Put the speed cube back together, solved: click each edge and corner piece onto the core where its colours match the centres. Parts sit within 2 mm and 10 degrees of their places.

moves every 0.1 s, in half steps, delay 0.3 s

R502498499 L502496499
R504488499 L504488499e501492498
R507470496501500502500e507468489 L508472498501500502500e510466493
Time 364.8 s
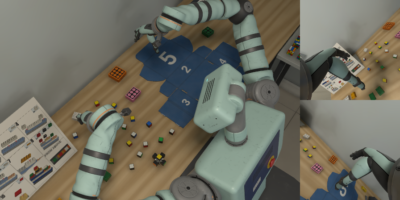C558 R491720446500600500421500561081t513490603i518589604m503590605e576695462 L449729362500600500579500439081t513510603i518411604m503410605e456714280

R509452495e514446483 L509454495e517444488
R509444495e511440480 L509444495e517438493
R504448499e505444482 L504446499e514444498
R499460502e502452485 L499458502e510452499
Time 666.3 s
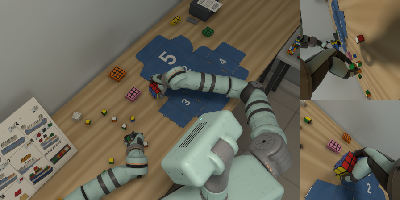C558 R502779435499600500440500580050t511510604i520572605m506572605e590746408 L473786382436560549438499421007t514475604i514449605m506462553e425763301

R484536487t500499500m500501500 L576528539509500498500
R495520494t500499500i499502500m500502500 L556538524513500497500t501493498i501507498
Rt500499500i500502500m500502500 L530536509510502500500t500497499i500502499
R499496496t501495499i500506500m500505500 L514530499506502501500t500501500i500499500
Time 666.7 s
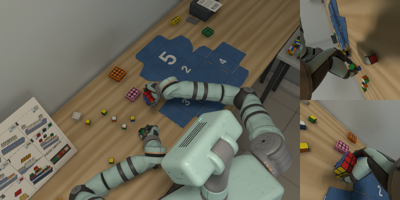C558 R496790432497600500442498581054t510508604i521573605m507574605e585752406 L489789391434559547439495421007t514475604i514449605m506462553e438768316

R500480497t502488499i500510500m499510500 L506520495t500501500i500499500
R502460499500496500500t502490500i500510500m499510500 L505510493t500502500i500498500
R500444497500486500500i500505500m499505500 L505502493t500502500i500498500
R500440497500474500500t501499501i500499500m499500500 L503492495t500505500i500494500m500500501
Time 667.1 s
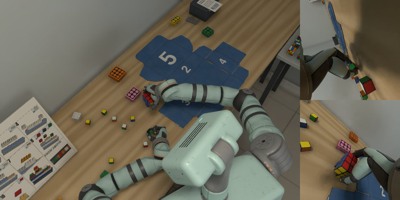C558 R495791431497600500442498582061t511504604i520578605m507578606e585754405 L495796394434556551439500421009t514476604i513447605m506462553e445773318

R502456499500460500500i500496500m500497500 L506472492i500494500m500501505
R500476500500448500500i500497500m500497500 L509454485497502497500t499503500m500502506e498494507
R500490500502444499500t500501500 L498444476487508487500i499497500m500501506e477482501
R500494500502446499500t500501500 L482440468478512476500m499500505e456472490
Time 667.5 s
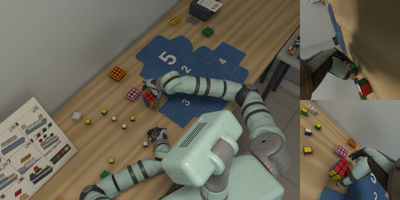C558 R495780431497600500431498572076t513496604i520584606m505584606e586748407 L496796393434556551439500421014t514480604i514444605m506462553e446774317

R499496496500446500500 L470440463472516469500
R499498496500444500500 L464444459467520465500m500500503
R499498498502444499500 L463454458464522465500
R500496500503444500500 L462464456462522466500
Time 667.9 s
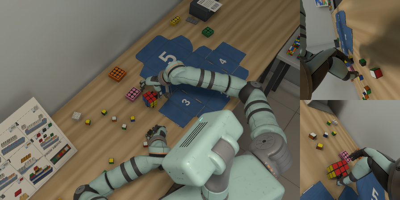C558 R495778431498600499407498537072t513497605i520582606m505582606e589746408 L495785387446570547433499425017t513482604i513440605m505464560e441770316

R502496499503444500500 L462474459461522468500
R500496497502444499500 L463484461459522469500
R500498497502444499500 L463494461455522470500
R500502497502446499500 L461504462454520473500
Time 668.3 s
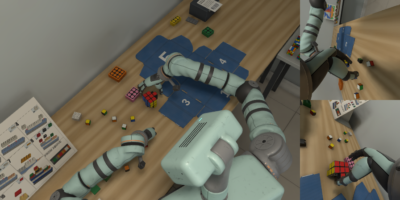C558 R495779432498600499400498495072t513497605i520582606m505582606e587745408 L487777377474591532421499438017t513482604i513439605m506464562e426758310

R502520499502450499500 L463514463456520474500
R502536499502458499500 L465526464454520475500
R500546497502474499500 L468532464457520479500
R502546499502488499500t500502500i500498500m500498500 L471530467462518482500
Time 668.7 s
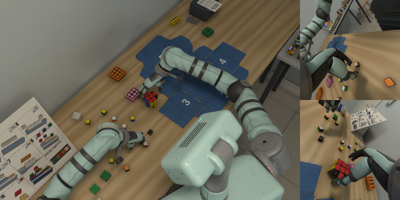C558 R495780431499600499411499455072t513497605i520582606m505582606e579744409 L480778368497600502412499452017t513482604i513439605m506464562e417748302

R502532499t500508500i500492500m500492500 L480520475473512489500
R503516497t500511500i500489500m500489500 L489510483486506496500
R503506497t500511500i500489500m500489500 L494502489
Rt500510500i500489500m500488500 L496498493
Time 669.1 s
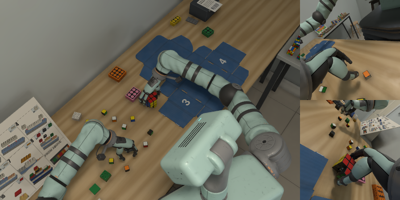C558 R495790432500600500420500440070t513498605i520580606m505581606e572747406 L473785360511595472406501466017t513482604i513439605m506464562e416747300

Rt500507500i499497500m500496499
Rt502528496i499489499m500488497
Rt504546485i498480496m499480493
Rt505551481i498475495m499476492
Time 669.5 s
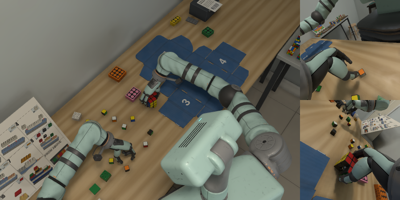C558 R495792431500600500420500440053t513505605i520570606m506570606e571748406 L472786358511594468406500467017t513482604i513439605m506464562e416747300

Rt505551479i498473494m499474491
Ri498472494m499473491
hold
R503496497
Rt504548481i498474494m500474492
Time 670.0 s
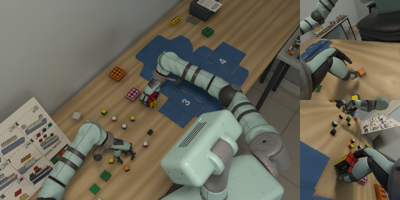C558 R495792432500600500420500440050t513509605i520571605m505571605e571748406 L472786358511594468406500467017t513482604i513439605m506464562e416747300

Rt503544484i498476495m500477493
Rt503540487i498478496m499479494
Rt503538489i499480497m499480495
Rt503535491i499482497m499482495
R502494499
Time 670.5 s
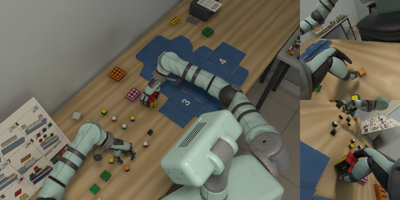C558 R495792432500600500420500440050t513508605i520570605m506571605e571748406 L472786358511594468406500467017t513482604i513439605m506464562e416747300

R502486499
R502470496t503537490i498481497m499481495
R501458492498506504500t504544486i498477496m499477494
R499454486495518509500t504547482i498475495m499475492
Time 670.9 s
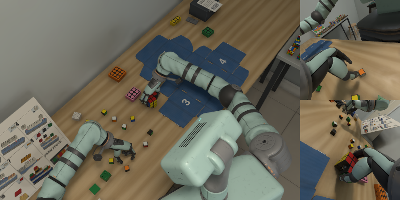C558 R495791432500600500420500440050t513508605i520571605m505571605e571748406 L472786358511594468406500467017t513482604i513439605m506464562e416747300

R498456476493530516500t505548481i498474495
R496462467491542520500
R494470461491548520500
R493478459494550518500t504547482
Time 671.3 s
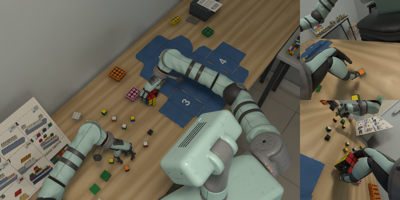C558 R494783429495600498415495448050t513508605i519570605m505571605e575747407 L472786358511594468406500467017t513482604i513439605m506464562e416747300

R492486458494552512500t503545484i499475495m500476493
R489492455496554508500t503543485i499476495m500477493
R488498453498554501500t503541487i500478496m500478494e508520488
R486504455498554494500t502539488i499479496m500479494e486526489
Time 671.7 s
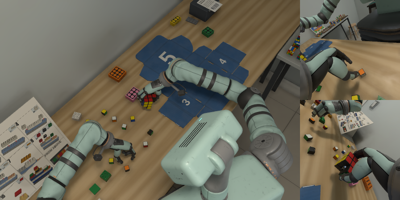C558 R492778421480598498403480483050t513508605i519571605m504571605e589752406 L472786358511594468406500467017t513482604i513439605m506464562e416747300

R485512456497552490500t502538489i499480497m500480495
R486518460493552485500
R485520463490550482500t502537490i499481497m500481495
R487522465489544480500
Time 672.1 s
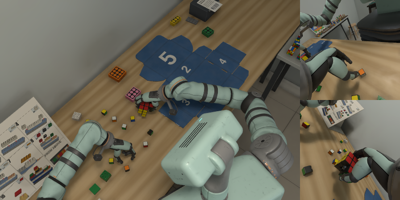C558 R489779411482598504405481524050t513508604i520570605m505571605e592756403 L472786358511594468406500467017t513482604i513439605m506464562e416747300

R489518470492534484500
R494508479495520491500t504540488i498479496m499479494
R499502486496508495500t504543486i498478496m499478494
R500498490499502498500t505545485i498477496m499477493
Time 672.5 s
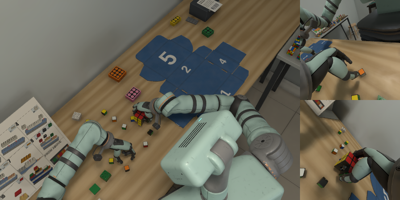C558 R486784404496600501417496556050t512508604i520570605m506571605e580759402 L472786358511594468406500467017t513482604i513439605m506464562e416747300

R501498494
hold
hold
R502496499
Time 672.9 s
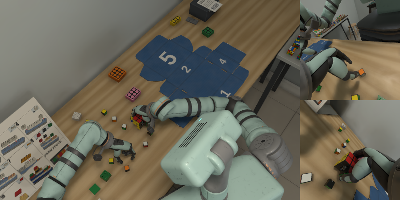C558 R486785401500600500421500561050t512508604i520570605m506571605e576760401 L472786358511594468406500467017t513482604i513439605m506464562e416747300

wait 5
R503508495 L502510493
R507520489503500500500 L500524484
R515522483 L500532482
R520520481 L500536482t500498500i500502500e509528485
R520514484 L501530489t500496500i500504500
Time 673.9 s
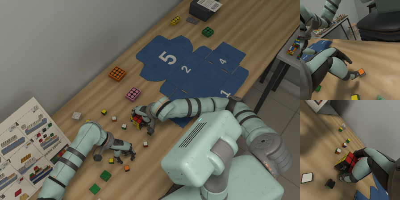C558 R486786401500600500421500561050t512508604i520570605m506571605e576760400 L472787357511594468406500467017t513482604i513439605m506464562e416748299

R518508488 L501520494
R514500489503500503500 L502510499t500496500i500504500
R511496491508500509500 L502504499i500504500
R514492491516500523500 Lt500497500i500504500
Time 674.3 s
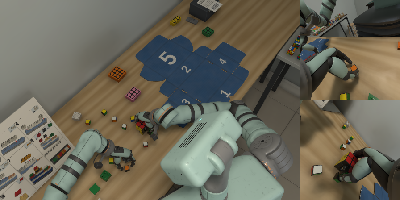C558 R489791397499600501421499561050t512508604i520570605m506571605e579764398 L472795354511594468406500467015t513480604i513441605m506464562e417753296

R517492489525500534500 L502496499t499497500i500504500
R521492485530500540500 L506488501501500502500i500504500
R523494484533500543500 L507478505503498503500t500501500i500501500
R520498484530500540500e560526466 L508466509509492505500t501497499i501504499m500500499
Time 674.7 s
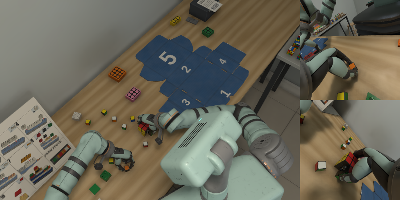C558 R491791396490599508422488561050t512508604i520570605m506571605e585767397 L472797354511594468406500467009t513477604i513445605m506464562e417754295

R519504485525500531500e548520471 L509456514515484509500t501492498i501507498m500500498
R514514486515500519500t506544485e532514476 L505466516517470512500t501489497i501509497m500500497
R510522490506500508500 L502480519516458513500i501509497m500500497
R506526495i498474495m499474493 L498488520516452513500i502510497m500500497
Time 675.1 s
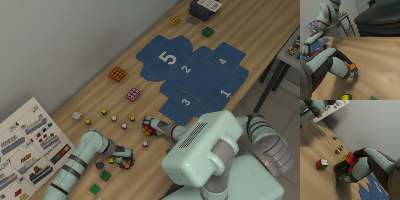C558 R495789393462588529431452554050t512508604i520570605m506571605e599774389 L473792355510595472407499464008t513476604i513447605m506464562e416752295

R503528497t505546481i498471494m499471492 L498492520519450513500m500500497
R502526499t505545480i498469494m499469491 L498492523518452516500e500510484
R502526499t505544480i498467494 L497492525518454519500m500500497e504516499
R500522500 L498492530520456525500e510516518
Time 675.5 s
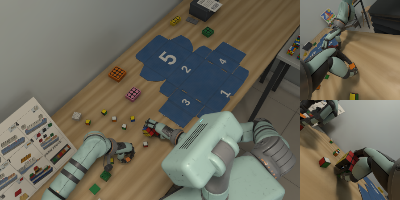C558 R497790392453581536436441550050t513513604i520575605m506575605e603776386 L473787360506599486421496439006t513474604i513448605m506464559e414749291

R498518501 L498492535521460532500e516518539
R497510503 L499492542522472536500m500500498
R495498504497500497500 L498492545522484539500
R491484508492500491500 L497494544521502542500
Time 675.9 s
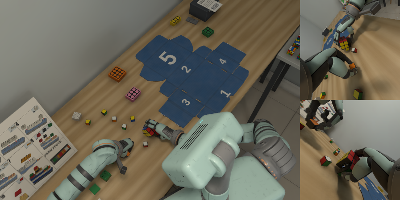C558 R497791391453581536437441550050t512516603i520577605m506578605e604776385 L472786366494600501448498414006t513475604i514448605m506464556e415752291

R487468513486500483500 L496496542521520542500m500499499
R481452521477496478500i497471495m498471492e455458549 L497498534522532536500
R475448533467494475500t506545481i497473495m498473492e452438562 L497498525520542528500
R469462556461492480500t506544483i497475496m498474493 L496500524519546523500
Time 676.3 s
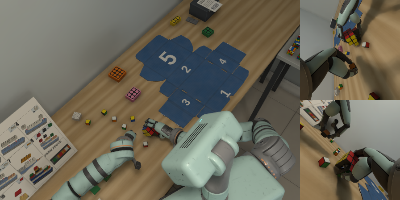C558 R496790392456583533435445552050t511512604i521574605m507574605e602776387 L470785376465593515459500409006t513474604i514448605m506464554e420756301

R465476575459490484500t506542484i498476496m498475493 L495502522519546520500
R470480568470496476500t506541486m498476494 L497502515515538516500
R477482547485502463500 L497500513509526511500
R486488521499502464500 L498498504505514506500t502490498
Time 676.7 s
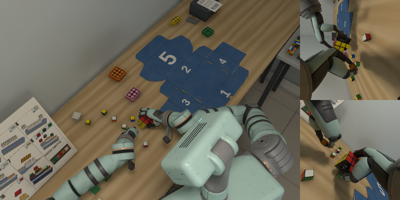C558 R491782400470595511425470559050t511511604i520573605m506574605e592764398 L469785384453578541435500424006t513474604i514448605m506463553e419754301

R495490504507502474500t504541486i498478497m499477494
R499492496506502485500t504540487i498479497m499479495
Rt503539488
Rt503541486
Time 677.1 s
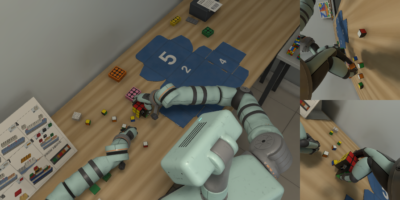C558 R486779411493600497421496561050t513510604i521572605m506573605e581751406 L468785388457570556420499440006t513474604i514448605m506463553e417751298

Rt504542485
Rt504543484i498478497m500478494
Rt504545483i498476497m500476494
R502498499t505546482i498476496m499476493
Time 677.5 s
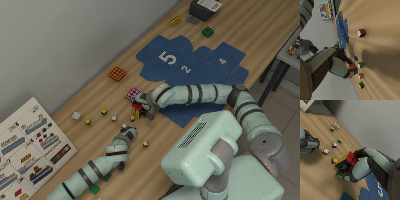C558 R486778411500600500421500562050t512510604i520572605m505573605e577748407 L468785388457570557420499440006t514474604i514448605m506463553e417751298

R502500499
hold
hold
hold
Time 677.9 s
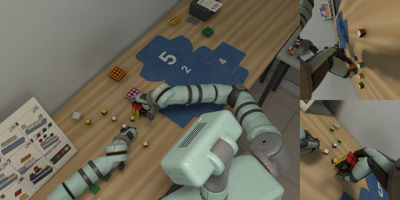C558 R486778411500600500421500561050t512510604i520572605m506573605e577748407 L468785388457570557420499440006t514474604i514448605m506463553e417751298

R515494519505500506500 L527498499
R530490543509500511500 L557498497
R546490566513500516500 L587500499
R557488585515500519500 L608506500
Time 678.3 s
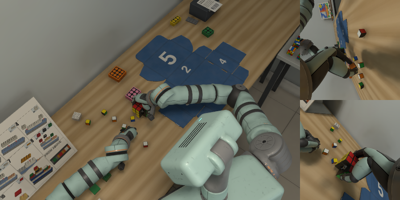C558 R486779411499600500421499561050t512510604i519572605m505573605e577749407 L469785388457570557420499440006t514474604i514448605m506463553e417751298

R560486593511500514500 L609518501e568552558
R561486594506500508500 L595528500501502502500
R559486594501500502500t504546482i499476496 L564534499504500502500
R556486594496500495500 L535536502507498502500t501493498i501507498
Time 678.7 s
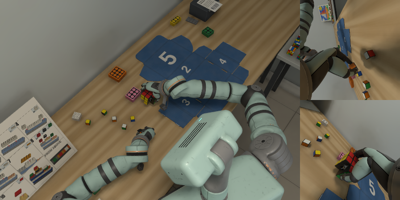C558 R496777428488599510422484561050t512510604i519572605m505573605e591749407 L489787388457570557420499440006t514474604i514448605m506463553e426760308

R551484595493500488500 L516528500t500498499i500502499
R550484593489500483500t505544483 L506520495503500500500t500501500i500499500
R542486574487500484500 L501512494t500501500i500499500
R530488550490500485500t505543484 L501504494t500502500i500498500
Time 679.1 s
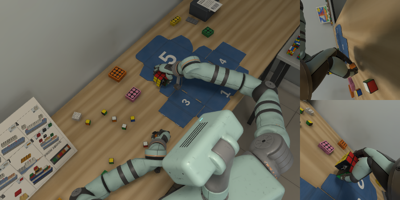C558 R509774450488599509422486561050t510510604i520572605m505573605e601744407 L501795389455568558421499439007t514475604i514448605m506463553e438770314

R515492524 L502494493t500502500i500498500
L504484492t500506500i500494500m500500501
L505466491496500498500m500501505
L507454489493500495500t499504500m500501506
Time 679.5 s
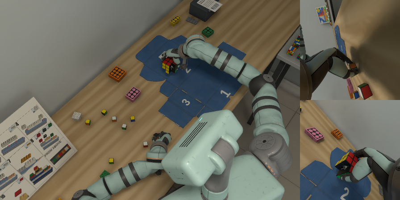C558 R517773465499600500421500561050t510510604i520572605m505573605e597737410 L502797388455567559420500439010t514477604i513446605m506463553e440772312

R500496497 L505460496481500487500i499498500m500501506
Rt505542485i498477497m500477494 L501470502468500477500m499500505e486466530
L499480506462500469500
L498484510458500467500
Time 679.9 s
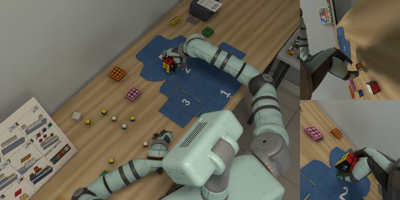C558 R517772465500600500421500561050t510510604i520572605m505573605e597736410 L503790387457571556420500439017t513482604i513440605m506464558e440771314

Rt506545483 L498484510458500467500
L499486508458500467500
Rt506546482i498476496m499476494 L499488508457500466500
L498488510457500466500
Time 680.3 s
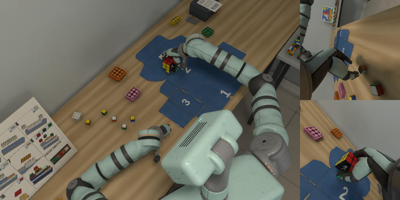C558 R517773465500600500421500561050t510510604i520572605m506573605e597737410 L503787388476592531420500439018t513482604i513440605m505464562e437763320

L496488508458500467500
L498490507456500469500
Rt507545483 L499490508458500467500
L499490508458500467500
